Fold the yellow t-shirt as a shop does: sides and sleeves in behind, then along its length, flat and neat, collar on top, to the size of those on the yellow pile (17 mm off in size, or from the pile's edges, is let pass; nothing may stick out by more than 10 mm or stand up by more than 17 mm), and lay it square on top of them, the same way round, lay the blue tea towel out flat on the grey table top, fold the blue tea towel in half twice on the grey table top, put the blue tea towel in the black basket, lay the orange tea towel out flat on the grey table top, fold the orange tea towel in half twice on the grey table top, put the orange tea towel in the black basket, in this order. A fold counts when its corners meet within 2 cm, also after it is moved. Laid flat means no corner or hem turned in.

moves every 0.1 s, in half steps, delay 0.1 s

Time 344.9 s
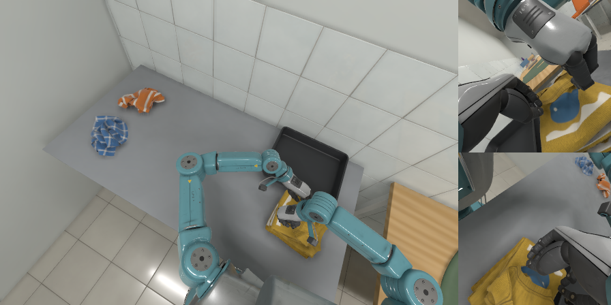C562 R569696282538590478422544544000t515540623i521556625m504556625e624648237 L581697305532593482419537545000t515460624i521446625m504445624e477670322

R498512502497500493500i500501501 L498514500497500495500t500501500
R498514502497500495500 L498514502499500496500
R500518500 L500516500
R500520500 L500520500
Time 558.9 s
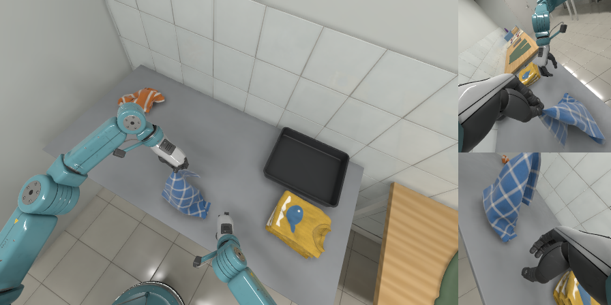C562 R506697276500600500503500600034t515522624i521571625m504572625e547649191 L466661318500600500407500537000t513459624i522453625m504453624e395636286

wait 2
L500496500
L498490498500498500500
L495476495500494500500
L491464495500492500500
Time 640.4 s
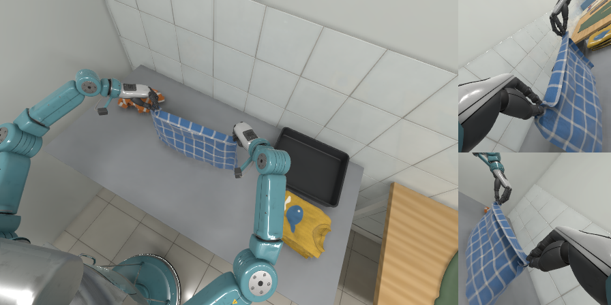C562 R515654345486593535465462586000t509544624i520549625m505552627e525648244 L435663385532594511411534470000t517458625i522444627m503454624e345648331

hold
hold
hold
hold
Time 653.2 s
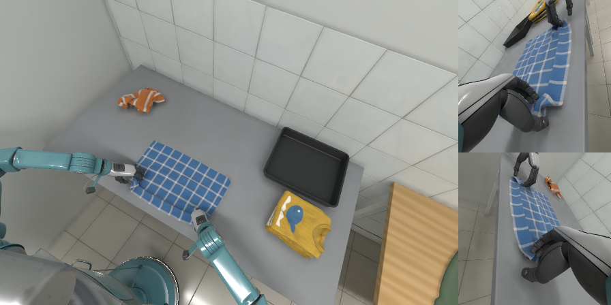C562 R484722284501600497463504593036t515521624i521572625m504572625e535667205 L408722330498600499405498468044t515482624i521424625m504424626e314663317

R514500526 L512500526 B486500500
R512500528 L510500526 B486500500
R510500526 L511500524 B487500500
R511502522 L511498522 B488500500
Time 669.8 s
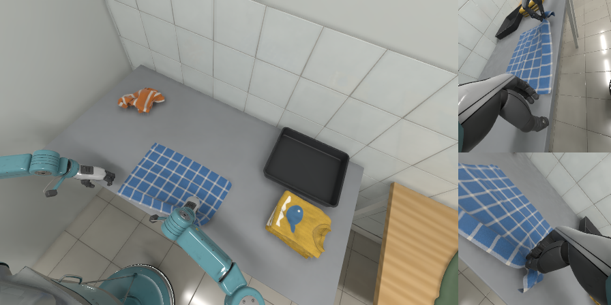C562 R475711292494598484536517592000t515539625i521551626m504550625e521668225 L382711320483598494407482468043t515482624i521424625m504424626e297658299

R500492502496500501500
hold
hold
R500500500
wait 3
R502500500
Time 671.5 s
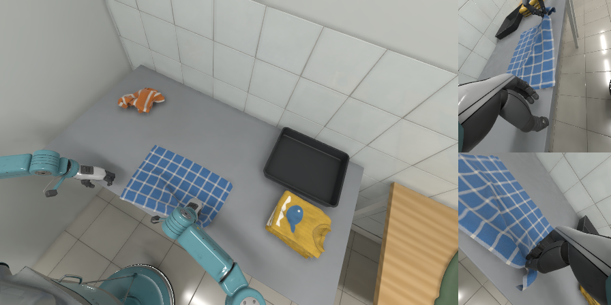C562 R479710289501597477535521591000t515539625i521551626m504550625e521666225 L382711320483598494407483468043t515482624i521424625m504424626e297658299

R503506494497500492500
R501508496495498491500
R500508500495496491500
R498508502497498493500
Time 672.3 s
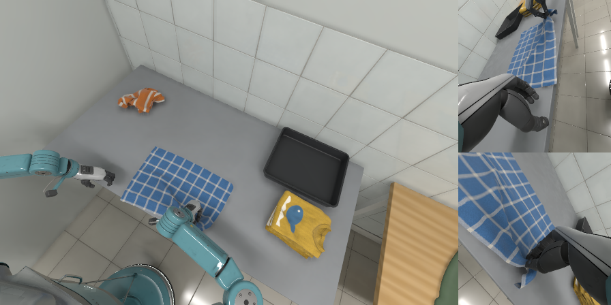C562 R479714288513595473535522591000t515539625i521551626m504550625e519665229 L382711320483598494407482468043t515482624i521424625m504424626e297658299

R489516504499500496500
R489514506
R486514510
R486512510
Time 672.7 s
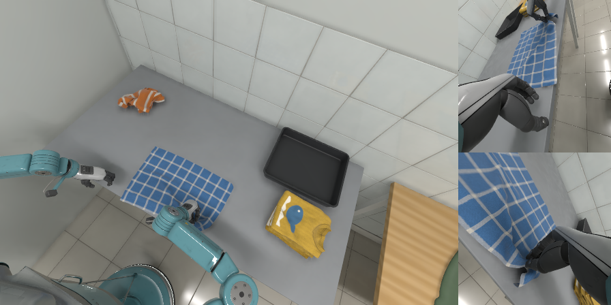C562 R477717289516595472536521591000t515539625i521551626m504550625e516667232 L382711320483598494407482468043t515482624i521424625m504424626e297658299

R488510510
R491508509
R493506505
R497504504
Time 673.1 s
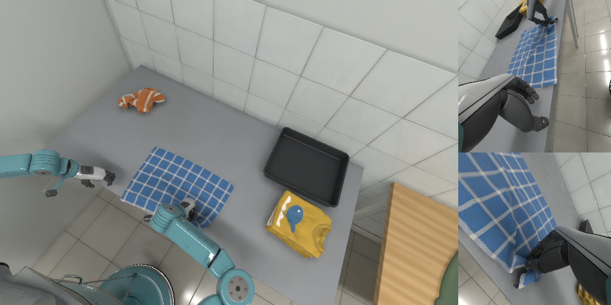C562 R474719291516595472535521591000t515539625i521551626m504550625e514668234 L382711320483598494407482468043t515482624i521424625m504424626e297658299

hold
hold
hold
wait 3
R503500494502500502500
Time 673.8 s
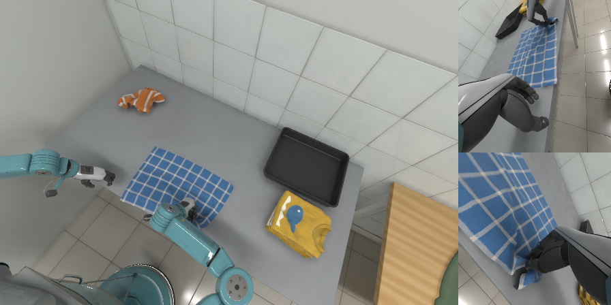C562 R474720291516595472535521591000t515539625i521551626m504550625e514668235 L382711320483598494407482468043t515482624i521424625m504424626e297658299

R505500491505500505500
R510500485509502507500
R513500482512504512500
R513500480514504514500
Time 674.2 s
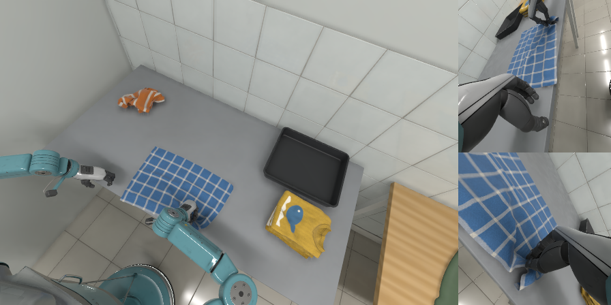C562 R475720289512596476535518592000t515539625i521551626m504550625e516669231 L382711320483598494407483468043t515482624i521424625m504424626e297658299

R513502480514502514500
R511506479514502512500
R509508479514502512500
R505508482511502510500
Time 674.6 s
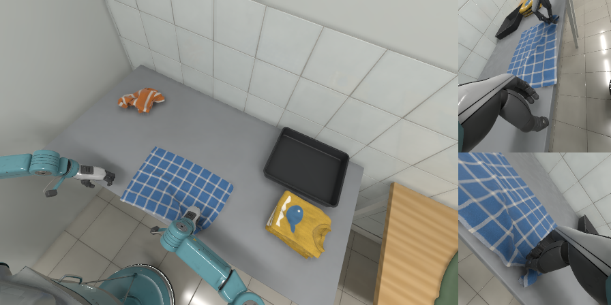C562 R477720286503599485536513593000t515539625i521551626m504550625e522671220 L382711320483598494407483468043t515482624i521424625m504424626e297658299

R504508488507502507500
hold
R500502498502500500500
R500500500
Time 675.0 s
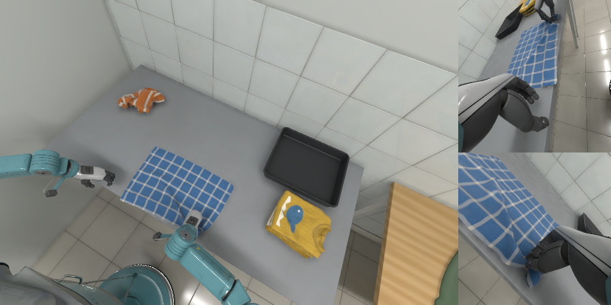C562 R478722283497600491536509593000t515539625i521551626m504550625e524673214 L382711320483598494407483468043t515482624i521424625m504424626e297658299

hold
hold
Rt501511496i499494498m501502499
Rt500495498i500509500m500514500
Rt500484499i500518501m500519501
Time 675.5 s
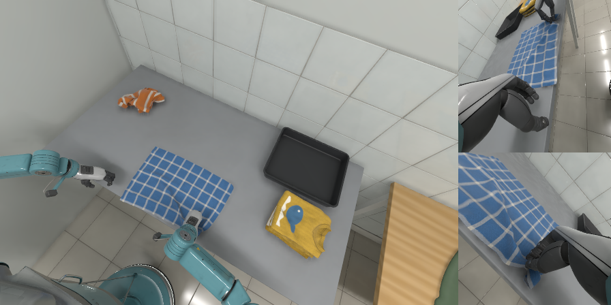C562 R478722283497600492536509593000t515539625i521551626m504551625e524673214 L382711320483598494407482468043t515482624i521424625m504424626e297658299

Rt501482500i500521499m500515501
Rm500511500
Rt500494500i500507499
Ri500501500
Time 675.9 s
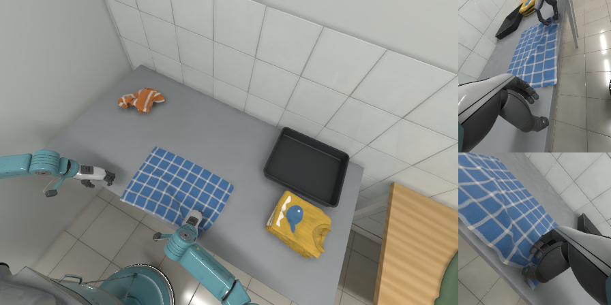C562 R478722283498600492536509593033t515522625i521572625m504569625e524673214 L382711320483598494407482468043t515482624i521424625m504424626e297658299

hold
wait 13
R500498500500498500500
R500498500500496500500
R502494500502490500500e505488493
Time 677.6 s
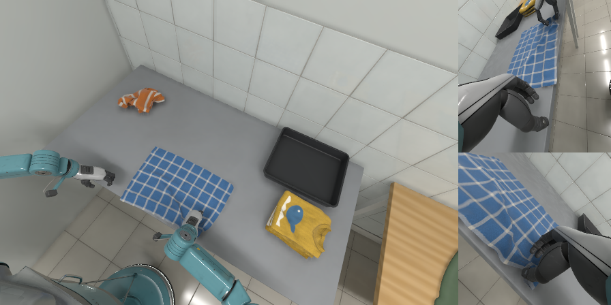C562 R478722283498600492535509593035t515522624i521572626m504572625e524673214 L382711320483598494407482468043t515482624i521424625m504424626e297658299

R502488500502484500500
R502484498502480500500
R502484498504478501500
R504486499504476501500
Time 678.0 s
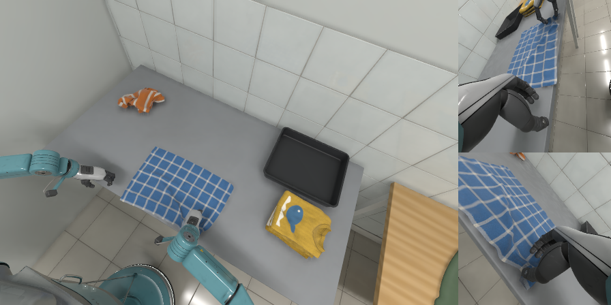C562 R478720283498600493526508596035t515522624i521572626m504572625e526670212 L382711320483598494407482468043t515482624i521424625m504424626e297658299

R504488499504474501500
R504490499502472500500
R505490497502470500500
R507490497502470500500
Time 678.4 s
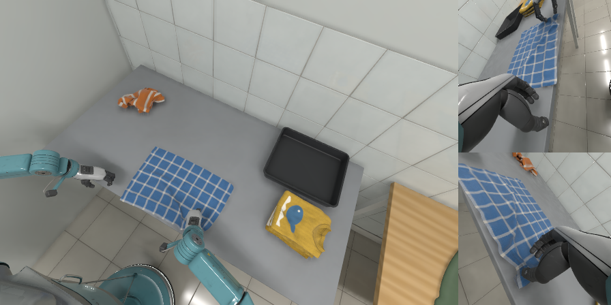C562 R479717283500600495504505600035t515522624i521572626m504572625e528669207 L382711320483598494407483468043t515482624i521424625m504424626e297658299

R507492497502468500500
R507492497504468501500
R507492497504468501500
R507494495502468500500
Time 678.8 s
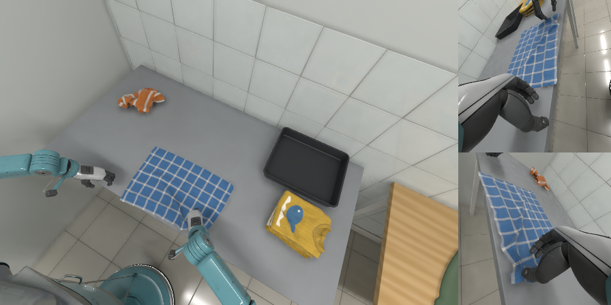C562 R481715282500600497480503598035t515522624i521572626m504572625e529667202 L382711320483598494407483468043t515482624i521424625m504424626e297658299

R507496495502468500500
R509496495502470502500
R509496495502470502500
R507498495502472500500e501490494
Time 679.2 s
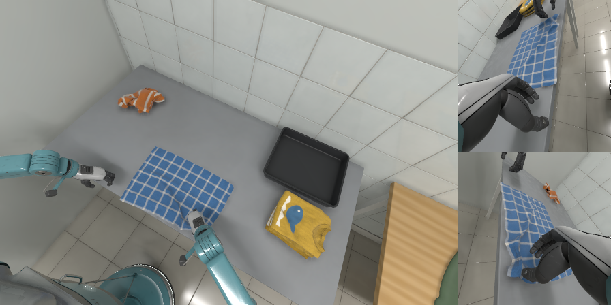C562 R482714281500600499458501591035t515522624i521572626m504572625e529666198 L382711320483598494407483468043t515482624i521424625m504424626e297658299

R507500495502476498500
R505500497500484500500
R502500498500492500500
hold
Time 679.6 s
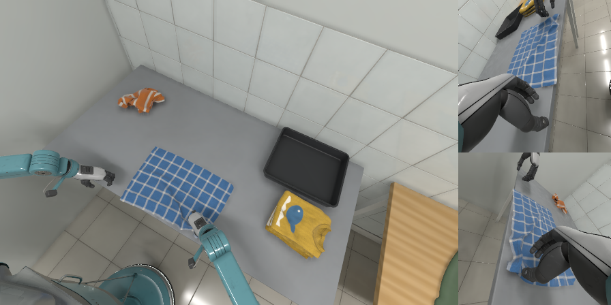C562 R483714281500600500445500584035t515522624i521572626m504572625e530665197 L382711320483598494407482468043t515482624i521424625m504424626e297658299

R500500500
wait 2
R500500500500502500500t500505500i500496500m500496500 L504500501
R498500500500504500500i500497499m500499500 L508500499
R496500501500510500500t500502500i500498500m500499500 L514500500500500498500
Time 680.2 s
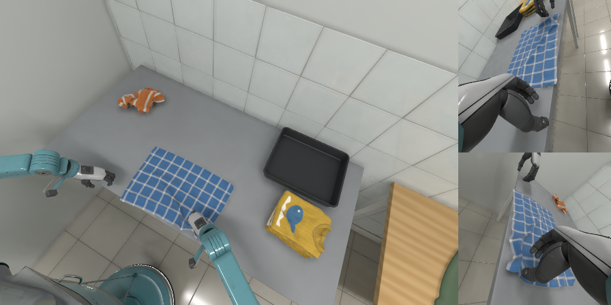C562 R483713281500600500445500584034t515522624i521571626m504571625e530665197 L382711320483598494407483468043t515482624i521424625m504424626e298658299

R495500505498518500500t500502500i500498500m500499500 L522500499501500496500
R493500507498524500500t500507498i500495499m500497499 L529502498
R491500507500528500500t500501500i500499500m501500500 L535502499503500496500
R491500505500530500500t500506499i500497499m500498500 L537502497503500494500
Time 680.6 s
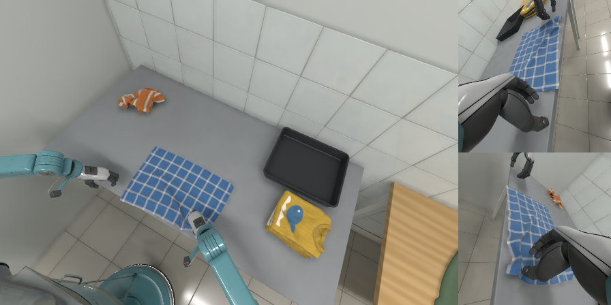C562 R482714282500600499456501590026t515527624i521567625m504569625e530665198 L387711320485599495406484468043t515482624i521424625m504424626e300658301

R491500505500532500500t500497501i500502501m500499501 L537504497
R493500507500532500500t500502500i500499500m500499500 L535504499501500496500
R493502507500532500500t500496501i500502501 L533504499501500494500
R493502505500532500500i500501500 L531506496503500494500
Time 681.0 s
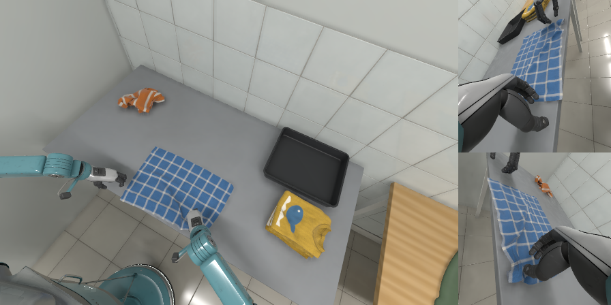C562 R481714283500600499477501597023t515529624i521566625m504567625e529666200 L395712319488599496406487468043t515482624i521424625m504424626e306659305

R493502503500532500500 L531508496503500496500
R495502505498532500500t500499500 L529508496501500496500
R493504505498532500500 L529506496501500494500
R495504503500532500500e494500525 L527508496503500494500
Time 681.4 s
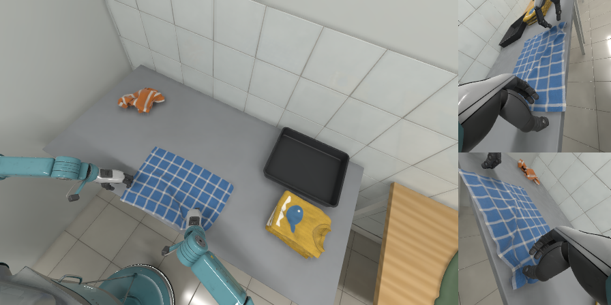C562 R479714284500600499501501600026t515526625i521567625m504568625e528667205 L401713319491600497406491468043t515482624i521424625m504424626e310661308

R496504501500532500500 L525508496503500496500
R495504503500528500500 L523510495501500496500
R495506503500526500500 L521512497501500494500e513500506
R498512502500524500500 L521516495e513502506
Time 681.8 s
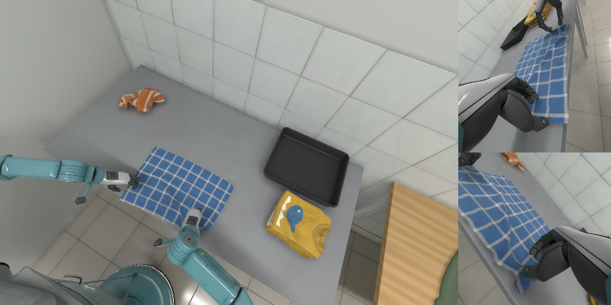C562 R478715284499600498521502598026t515526624i521567625m504568625e527668210 L406714318494600498405494468043t515482624i521424625m504424626e314663310

R498516502500522500500 L519516495503500496500
R498516502498520500500 L515516496
R498514502500516500500 L510514498500500498500
R500510502500510500500 L506510499500500498500
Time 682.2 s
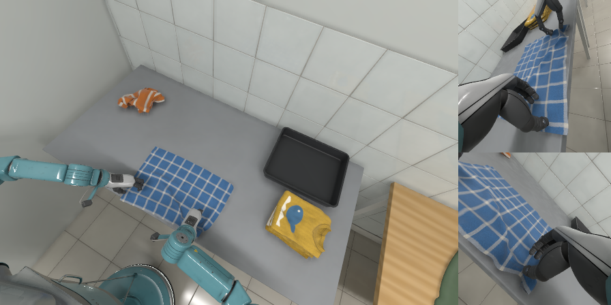C562 R478718285499600498540502592026t515526624i521567625m504568625e525671215 L411718317497600499405497468043t515482624i521424625m504424626e317664311

R500506500 L504506499
R500502500500502500500
hold
L500500500
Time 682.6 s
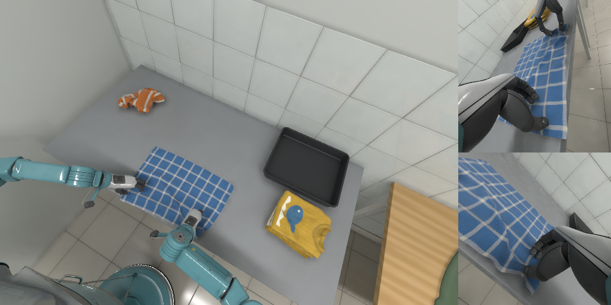C562 R478719285499600498544502590026t515526624i521567625m504568625e524672216 L412720317498600500405498468043t515482624i521424625m504424626e317665311

hold
R500502500 L500502500
R500508500 L500508500
R500516500 L498514500
R502520502 L498518500
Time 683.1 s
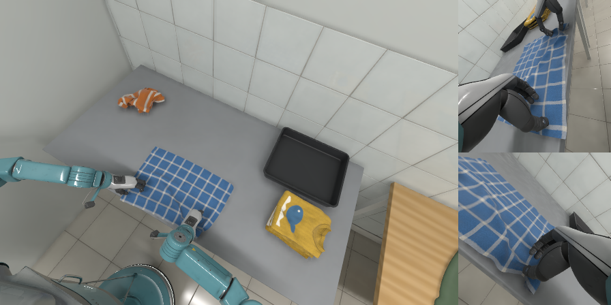C562 R478720285499600498544502590026t515526624i521567625m504568625e524672216 L412721317498600500405498468043t515482624i521424625m504424626e317665311

R502520502502500498500 L500518500
L500512500
R500504500
hold
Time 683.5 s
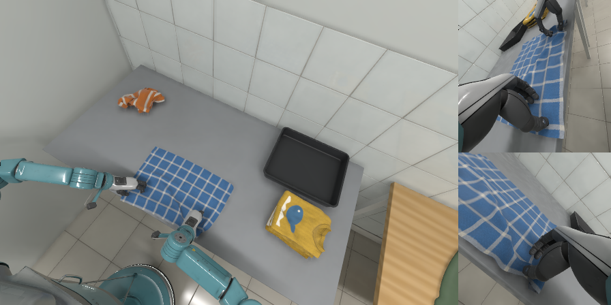C562 R478724285500600499544501590026t515526624i521567625m504568625e524674215 L412724317498600500405498468043t515482624i521424625m504424626e317667311

R500500500
hold
R500502500 L500502500
R500506500 L500504500
R500506500 L500508500
R500508500 L500508500m500501500
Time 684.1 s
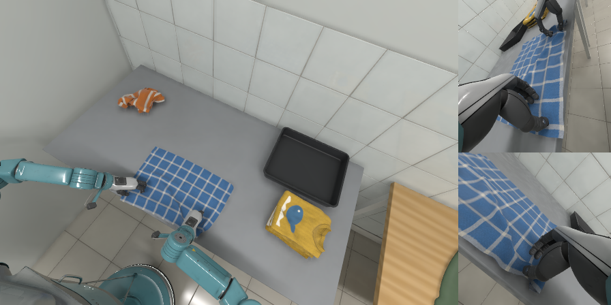C562 R478724285500600500544500590026t515526624i521567625m504568625e523674215 L412724317498600500405498468043t515482624i521424625m504424625e317667311

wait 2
Rt500496500i500504500m500503500 L498508500
R501506496t500490500i500511500m500509500 L498508498
R501506494t501484500i500517500m500512501 L497508495m500499500
R503506492t501483500i500516500
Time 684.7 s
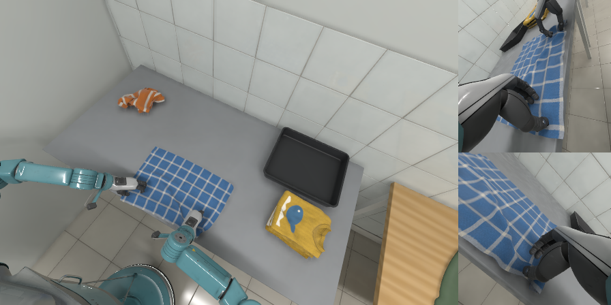C562 R478724285500600500544500590031t515524624i521570625m504570625e523675215 L412724317499600500405499468043t515482624i521425625m504425625e317667310

R503506492t501486500i500512500m500507501 L495508495i500499500
R503508492t500491499m500505500 L495508493498500502500
R503508492i500498500m499505500
R503506492t500501500i500499500m500501500 L497506493
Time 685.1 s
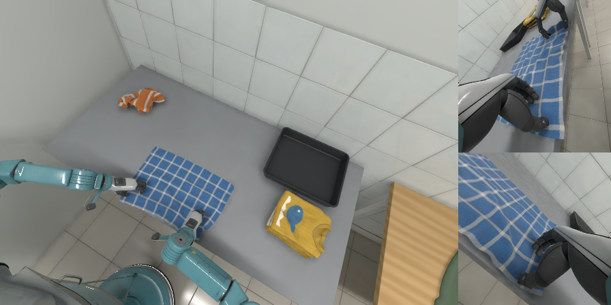C562 R478724284500600500544500590060t516508624i521587625m504579625e524675214 L412724316499600500405499468044t515482624i521424625m504424625e317667310

R503506490t500511500i500494500m500497500 L497508493i500500501
R503508490t500518500i500491500m500494500 L495508493
R503508492t500519499i500490500m500494500 L495508493
R503508492t500516498i500491499m500494499 L497508495i500501500
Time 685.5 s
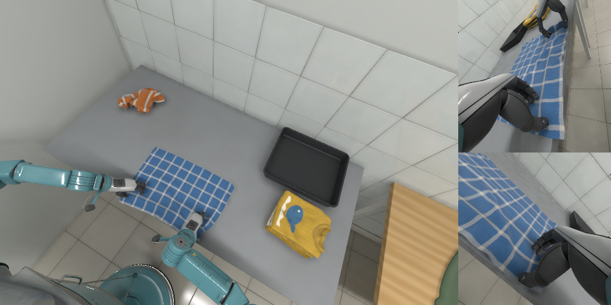C562 R479724283500600500544500590055t516511624i521584625m504579624e524674213 L411724315500600500405500468044t515482624i521424625m504424625e316667310

R503508492t500508499m500495500 L497508495i501502500
Rt500502500i500496500m500496500
Rt499498501 Li501502500
Rt499497501m500498501
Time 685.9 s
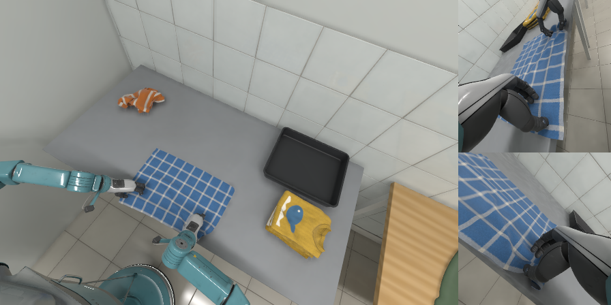C562 R479724282500600500544500590029t516528623i521575624m504571624e525675212 L411724314500600500405500468044t515482624i521423626m504424625e316668310

Rt499497501i500499500 Li500502500
hold
Rm500499500 Li500502500
R500500500500500500500t500497501
R500500500498500500500t500496501m500501501
R500500498t500495501m500504501 Lm500501500
